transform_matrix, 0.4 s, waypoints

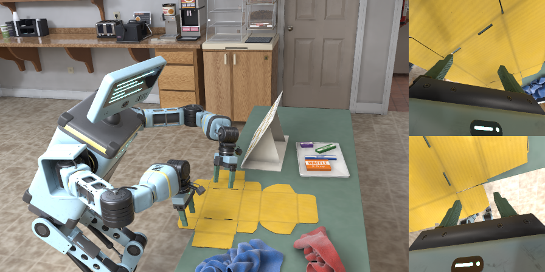R 478 -166 44, 12 4 -99, -12 -99 -5, 72. L 572 86 53, -8 -33 -94, 69 -70 19, 100. Base. Camera 837 -1436 952, -20 89 -40, 98 19 -5
right matrix: 0.986 -0.120 0.119 0.478 -0.125 -0.992 0.036 -0.166 0.114 -0.050 -0.992 0.044; gripper: 0.072
left matrix: 0.721 0.688 -0.082 0.572 0.631 -0.700 -0.334 0.086 -0.287 0.189 -0.939 0.053; gripper: 0.100
base: 0.000 0.000 0.000

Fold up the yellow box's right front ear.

right matrix: 0.986 -0.120 0.119 0.479 -0.125 -0.991 0.037 -0.165 0.114 -0.051 -0.992 0.043
left matrix: 0.973 0.233 0.005 0.574 0.231 -0.962 -0.147 0.066 -0.029 0.144 -0.989 0.060
